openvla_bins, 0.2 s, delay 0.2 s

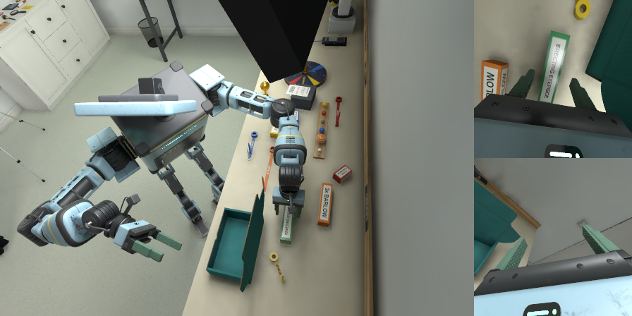R -175 234 687, 91 37 -19, -16 -11 -98, 110. L 197 212 1048, 10 74 67, -97 -9 24, 70. Base. Camera 1082, -14 -58 -80

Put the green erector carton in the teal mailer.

128 128 128 128 128 128 255 131 139 143 128 128 128 162 128 128 128
